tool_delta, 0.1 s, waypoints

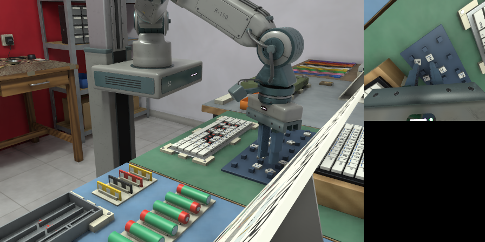R 185 282 589, 0 100 1, -44 -1 90, 24. Base. Camera 324, 0 33 94, 100 -1 0

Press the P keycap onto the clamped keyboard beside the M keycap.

R496483507501500505500 B500500500
